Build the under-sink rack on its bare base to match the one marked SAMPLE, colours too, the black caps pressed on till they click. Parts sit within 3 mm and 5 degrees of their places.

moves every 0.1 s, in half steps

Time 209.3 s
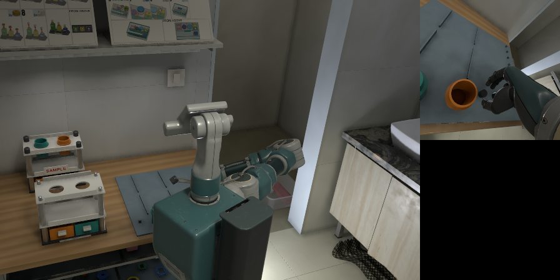C529 R506768593500600499495501600034t515522624i523571626m506571625r490541566l479539559e585688568

R499530497
R501526498
R501516498
hold
R499500497
hold
Rt500502500i500495499m500497500
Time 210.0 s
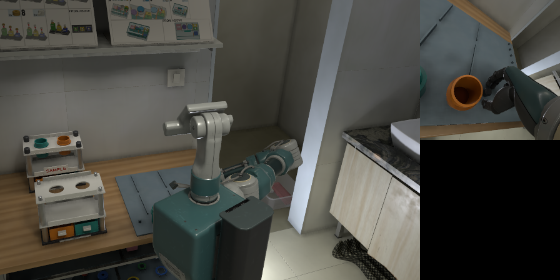C529 R506773593500600499495501600034t515522624i523571626m506571625r490541566l479539559e583690569

Rt500504500i500493499m500495500
Ri500494500m500495500
Rt500504500i500496500m500495500
Rt500503500i500496500m500495500
Rt500504500i500495500m500495500
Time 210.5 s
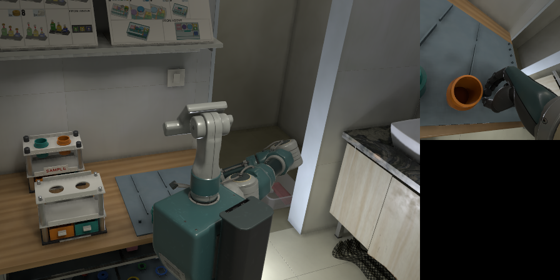C529 R506773593500600499495501600021t515527624i523563625m506564625r490541566l479539559e583690569

Rt500504500i500495500m500495500
Rt500504500i500495500m500495500
Rt500501499i500499499m500499499
Rt500506498i500498498m500498498r500500498l500500499
Rt501511497i499496498m500496498r500500497l501500497
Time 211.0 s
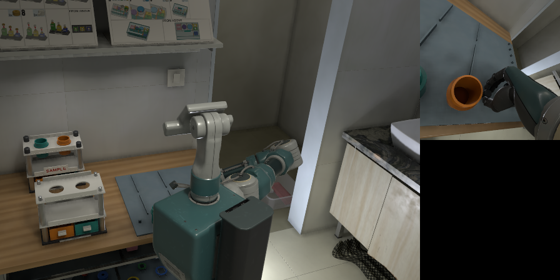C529 R506773593500600499495500600017t515529624i524560625m506561625r490541566l479539559e583690569

Rt501512497i499495499m500495498
R501494498r500500497l501501497
R501474498r500500497
R499446497i499494498r500500497l500500498
R500418496r500500497l500500498
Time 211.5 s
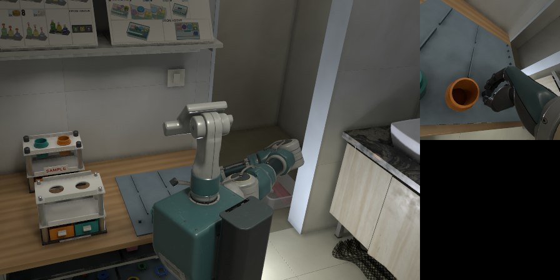C529 R506768594500600499495501600015t515530624i524560625m506561625r490541561l479540555e585688568

R497400497
R485396494500498500500r500501497l500501498
R468400489500494500500
R442418484501488498500
R418438478501484498500r499501498l500501499
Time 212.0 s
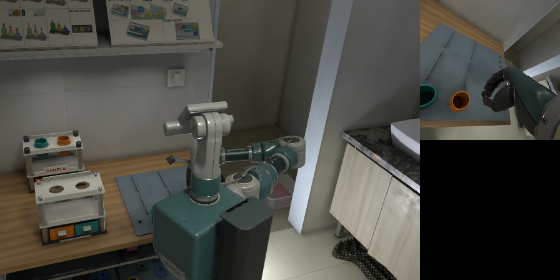C529 R500743592500600500491500600015t515530624i524559625m506561625r490541558l479540552e585685569

R401458477500482500500
R397470476500482500500
R396474473500482500500
R397474471500480500500
R396474473500480500500
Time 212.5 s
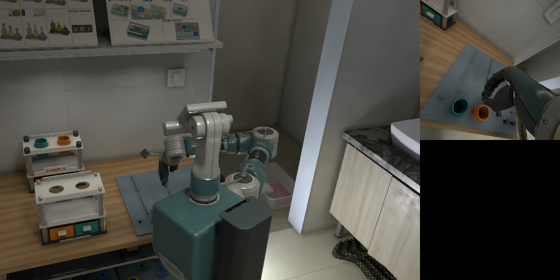C529 R474735586500600500474501597015t515530624i524559625m506561625r490542556l478541551e562684579

R396474473502480501500
R394474472501480503500
R396476473499480502500
R396476473499482502500e411442499
R396474473502482501500
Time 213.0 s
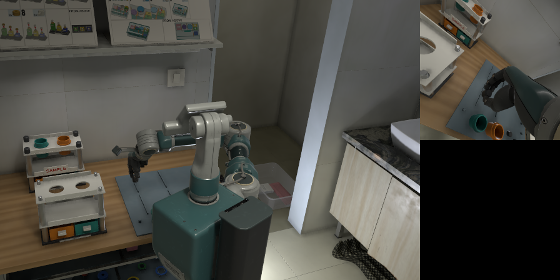C529 R447730580500600499458501591015t515530624i524559625m506561625r490542556l478541551e537679582

R395470475502482501500
R396476473500480500500
R397476476499480502500
R398474474501480503500
R396474473501480503500e416488473
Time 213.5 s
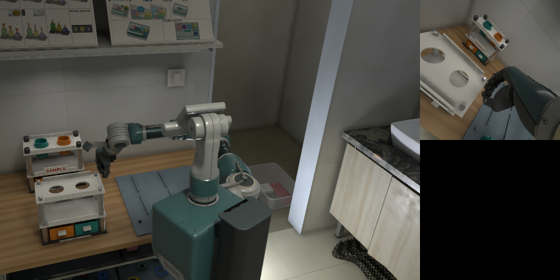C529 R420723575500600499443501582015t515530624i524559625m506561625r490542556l478541551e514674578

R397474471502482501500
R396474473502482501500
R396476473501480503500t502510498m499494498r500501499l500501499
R395476475499480502500
R398474474500482500500
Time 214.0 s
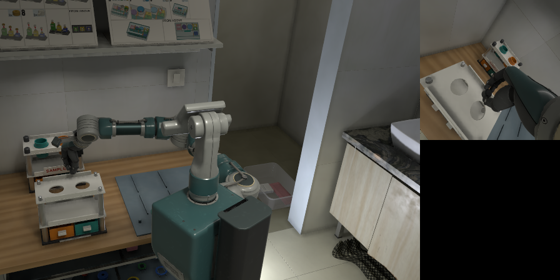C529 R392717568500600499430501571015t516530624i524559625m506560625r490543556l478542551e492672568

R396474473502482501500e412496430
R398480474501482503500e414500422
R412500478501484503500e422512423
R432524482501486503500e437522434
R461536490
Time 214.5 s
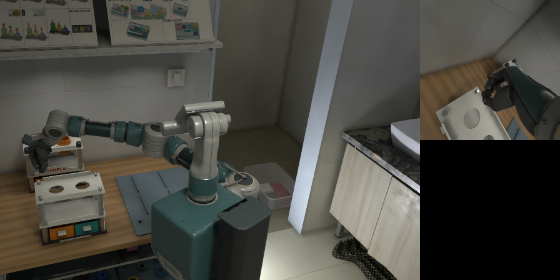C529 R368715563501600499420501559015t516530624i524559625m506560625r490543556l478542550e472673549

R486536498
R502522501
hold
hold
hold
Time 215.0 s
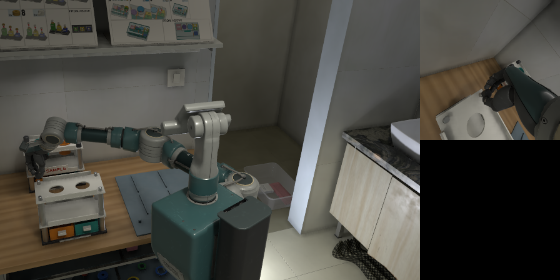C529 R367720563500600500419500559015t516530624i524559625m506560625r490543556l478542550e470676548

hold
R501500498t500511497m500496498
hold
hold
hold
hold
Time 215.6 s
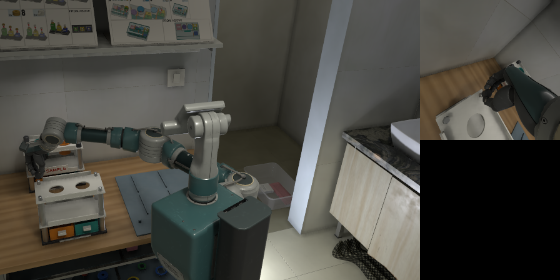C529 R366720563500600500419500559015t515530624i524559625m506560625r490543556l478542550e470676548

hold
hold
R503498497
hold
R503498497
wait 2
R498508499501500498500
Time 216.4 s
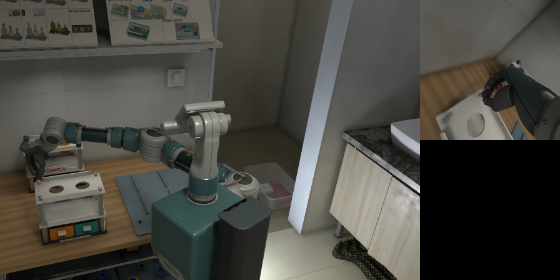C529 R367720563500600500419500559015t515530624i524559625m506560625r490543556l478542550e471676548

R497514501
R496518498
R500514500
R501514498
R503514499
